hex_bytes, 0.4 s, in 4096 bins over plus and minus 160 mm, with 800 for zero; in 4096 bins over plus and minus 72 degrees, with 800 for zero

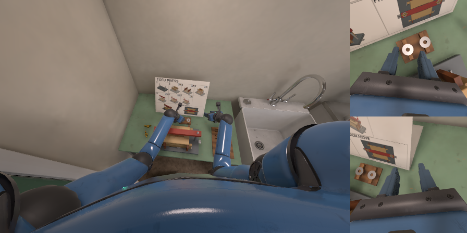R 259 762 504, -21 71 67, 95 0 30, 44. L 45 799 487, 34 85 41, 77 0 -64, 44. Base. Camera 870, 0 85 53, 100 0 0

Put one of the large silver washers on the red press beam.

8008008008008008008947F88038177FD7F97FB894800800800
